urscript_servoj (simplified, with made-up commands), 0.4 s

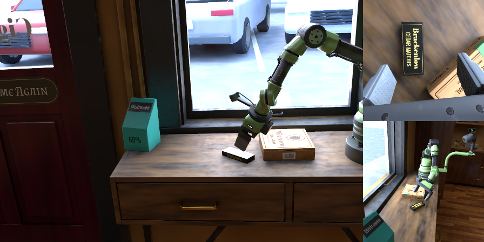R joints -15 57 93 128 -38 107, 394 19 81, 31 -41 -85, -49 -84 23, 94. Camera 424 1207 575, 14 -93 -34, -99 -13 -7
servoj([-0.2678, 0.9969, 1.6263, 2.2309, -0.6710, 1.8618])
rq_move(0)

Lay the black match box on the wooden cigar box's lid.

servoj([-0.1749, 1.0518, 1.5159, 2.2631, -0.4957, 1.8722])
